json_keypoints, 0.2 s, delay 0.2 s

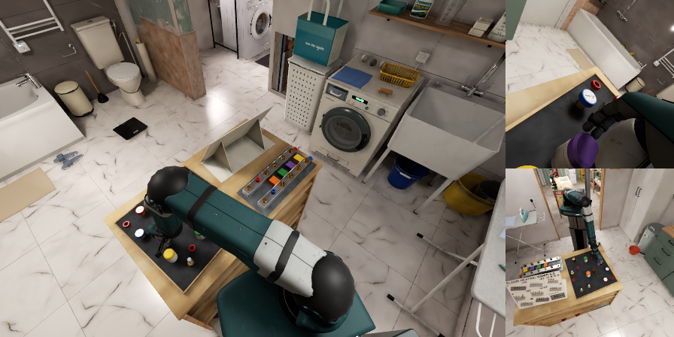R 475 401 64, 0 0 -100, 74 68 0, 55, tips 15 12 125, 24 82 125, 6 82 125. Base. Head -18 52. Camera 12 150 1001, 59 -19 -79, -31 -95 0
{"arm": {"points": [475.0, 400.7, 183.6, 447.5, 375.2, 63.6, 502.9, 426.0, 63.6], "thumb": [15.2, 11.8, 124.6], "index": [23.8, 81.7, 125.3], "middle": [6.1, 82.2, 125.5]}, "base": [0.0, 0.0, 0.000], "head": [-0.317, 0.904]}

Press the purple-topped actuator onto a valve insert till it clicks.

{"arm": {"points": [474.6, 400.3, 182.1, 450.7, 377.7, 62.0, 499.6, 422.4, 62.1], "thumb": [15.2, 16.8, 124.6], "index": [23.8, 76.7, 125.3], "middle": [6.1, 77.2, 125.5]}, "base": [0.2, 0.0, 0.001]}
